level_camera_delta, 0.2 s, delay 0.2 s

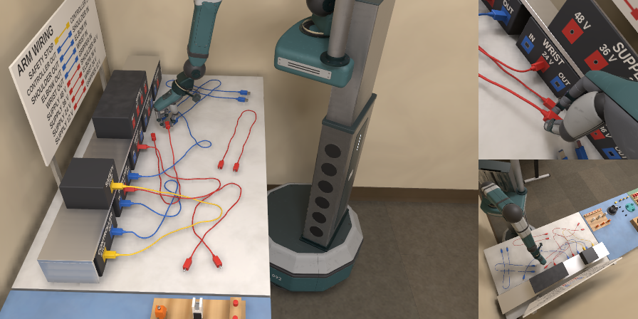R -250 952 1270, -1 100 1, -98 0 -22, 2, tips 15 33 124, 16 57 125, 7 44 65. Base. Camera 1814, 1 66 75, 100 -1 0

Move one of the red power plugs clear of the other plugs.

R532503497499500496498t504532486i506470484m500501498
